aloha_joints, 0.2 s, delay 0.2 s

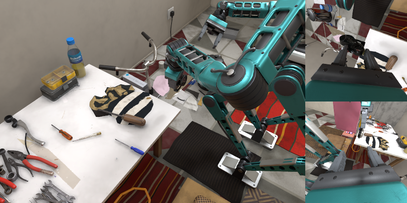R joints 9 15 -22 81 -91 78 -114, 367 -15 185, -13 93 -33, 90 26 36, 66. L joints 5 61 -35 109 64 -56 34, 360 266 156, 18 -34 -92, -5 93 -35, 50. Torso joints 21. Camera 15 894 771, 41 -56 -72, -81 -58 -1
[0.090, 1.057, -0.613, 1.903, 1.116, -0.981, 0.602, 0.53, 0.165, 0.260, -0.384, 1.414, -1.596, 1.370, -1.990, 0.70, 0.021]

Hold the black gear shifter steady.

[0.104, 0.915, -0.585, 1.884, 1.215, -1.051, 0.937, 0.44, 0.165, 0.260, -0.384, 1.414, -1.596, 1.370, -1.990, 0.70, 0.021]
